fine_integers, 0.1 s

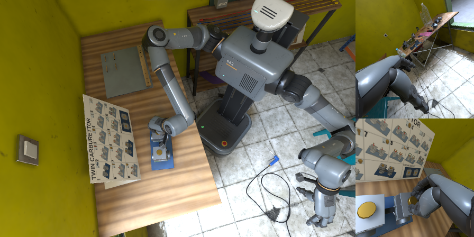R 556 -157 144, 1 1 -100, 12 -99 0, 21, tips 16 28 123, 25 66 124, 6 64 125, -14 43 56. L 423 509 239, 1 0 -100, -64 -77 0, 96, tips 17 13 122, 29 -106 123, 6 -107 125, -18 -107 121. Base. Camera 710 148 1064, -27 -28 -92, -65 76 -3
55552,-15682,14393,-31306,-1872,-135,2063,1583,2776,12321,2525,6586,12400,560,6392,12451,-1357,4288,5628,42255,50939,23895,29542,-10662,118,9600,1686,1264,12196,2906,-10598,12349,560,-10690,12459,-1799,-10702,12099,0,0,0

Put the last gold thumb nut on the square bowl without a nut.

55665,-15756,14589,-31217,-3740,-41,701,1632,2870,12327,2525,6585,12400,560,6392,12451,-1341,4245,5664,42341,50943,23850,29538,-10660,105,9600,1685,1264,12196,2906,-10598,12349,560,-10690,12459,-1799,-10702,12099,8,0,-4
